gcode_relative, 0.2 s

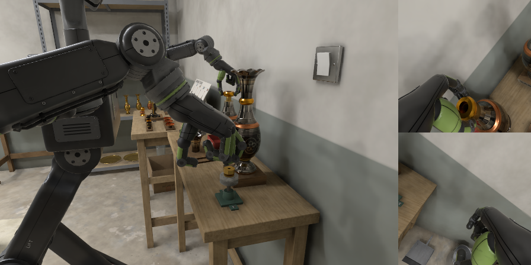R 286 -410 240, 0 0 -100, 99 -17 0, 26, tips 17 18 106, 16 76 108, 6 44 74, -10 40 66, -21 39 59. L 544 211 277, -1 0 -100, -94 34 1, 43, tips 15 -18 124, 23 -74 126, 7 -76 125, -10 -42 56, -22 -42 51. Base. Camera 178 -793 429, 22 93 -30, 97 -23 -2

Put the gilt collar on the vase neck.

T1 G91 G1 X0.0 Y0.0 Z0.0 A0.0 B0.0 C0.0 S26.3
T2 G91 G1 X0.0 Y0.1 Z-5.0 A0.0 B0.0 C0.0 S27.7
T2 M100 (thumb) 1.0 0.1 -0.7
T2 M100 (index) 0.8 0.0 -1.2
